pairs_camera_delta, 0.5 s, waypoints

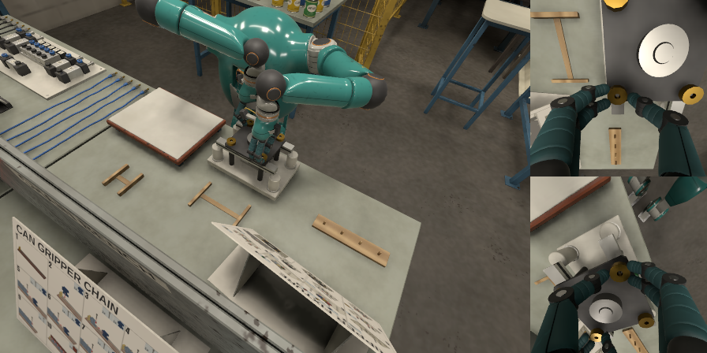R -50 -189 915, -11 61 79, 81 -41 42, 25, tips 0 -22 145, 12 20 146, -12 21 146. L -7 -68 823, -8 61 78, 57 -61 54, 24, tips 0 21 145, 12 -21 147, -12 -19 147. Base. Camera 765, 8 -61 -79

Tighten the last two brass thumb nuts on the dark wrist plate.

R: position x=+1 y=+2 z=+1 rotation rx=+4.8 ry=-29.7 rz=-38.0 grip=+6 thumb thumb_x=+0 thumb_y=-3 thumb_z=+1 index index_x=+0 index_y=+4 index_z=+0 middle middle_x=+0 middle_y=+3 middle_z=+1 | L: position x=-1 y=+2 z=+2 rotation rx=+4.2 ry=-30.2 rz=-38.7 grip=+7 thumb thumb_x=+0 thumb_y=+3 thumb_z=+0 index index_x=+0 index_y=-3 index_z=+0 middle middle_x=+0 middle_y=-4 middle_z=+0 | base forward=+0 left=+0 turn_left=+0.0
